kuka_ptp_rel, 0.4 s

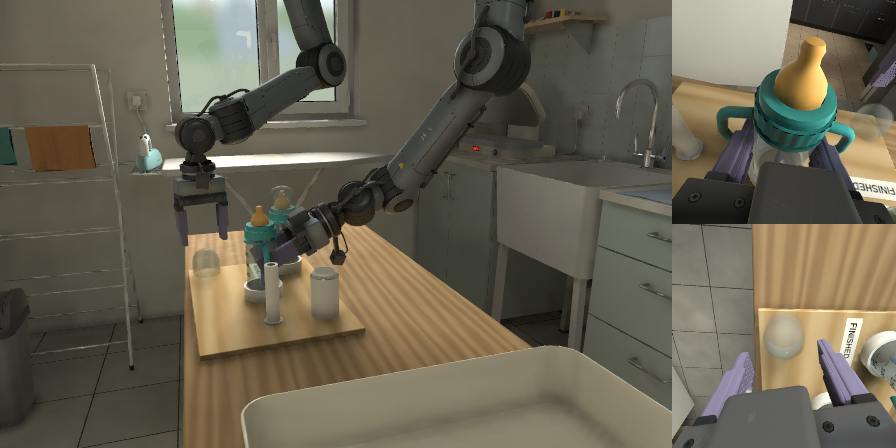R joints -23 -11 10 97 20 -72 85, 260 -278 91, 0 0 -100, -89 46 0, 71. L joints 13 6 -108 52 49 -8 47, 289 -99 81, 70 -58 -42, -64 -77 0, 57. Torso joints 712. Base. Camera 943 469 375, -82 -51 -26, -52 85 -1

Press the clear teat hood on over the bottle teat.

R: PTP_REL {A1 0.35, A2 -0.02, A3 0.28, A4 -0.80, A5 -0.49, A6 0.46, A7 -0.39}
L: GRIP(45.5)
